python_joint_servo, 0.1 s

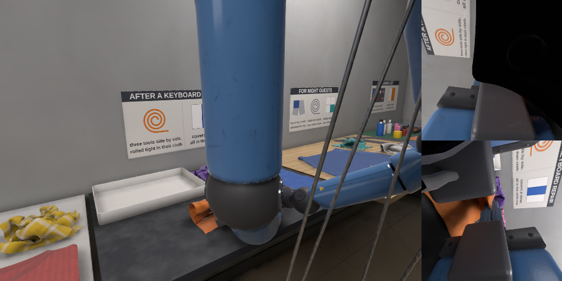R joints -27 -19 81 -131 -26 48, 455 -105 51, 97 13 -18, 18 2 98, 6. L joints -52 -4 67 -99 -51 27, 468 0 47, 98 0 -18, -18 0 -98, 22. Torso joints 767. Base. Camera -127 381 388, 84 -50 -20, -51 -86 -4
right.servo_j([-0.474, -0.336, 1.409, -2.289, -0.448, 0.840])
right.gripper.move(0.006)
left.servo_j([-0.906, -0.078, 1.171, -1.725, -0.896, 0.465])
left.gripper.move(0.022)
torso.move(0.767)
base.move(0.000, 0.000, 0.000)

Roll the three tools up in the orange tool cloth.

right.servo_j([-0.455, -0.342, 1.462, -2.143, -0.369, 0.694])
right.gripper.move(0.007)
left.servo_j([-0.885, -0.089, 1.229, -1.634, -0.851, 0.367])
left.gripper.move(0.020)
